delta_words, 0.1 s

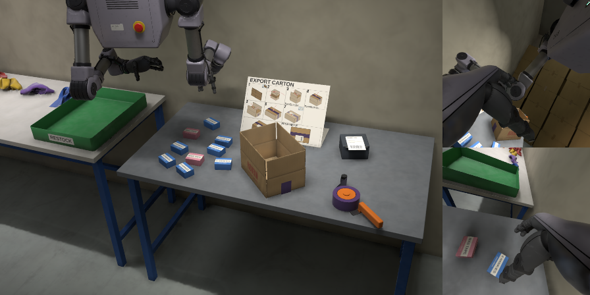R -140 1054 2224, -4 96 -27, -70 16 70, 92, tips 15 -6 125, 25 100 126, 5 102 126, -11 40 66, -27 38 59. L -380 819 1962, 50 18 -84, -82 42 -39, 96, tips 15 12 123, 26 -104 125, 5 -107 125, -16 -107 121, -40 -102 103. Base. Camera 2043, -4 54 84, 100 7 0

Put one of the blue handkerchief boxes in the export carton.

R right 3 down 49 near 3 tipaway 1 cw 1 open 4t500497499i500501500m500501499r500501501l500500500 L right 0t500500500i500498499m500500500r500501501l500500500 B500500500
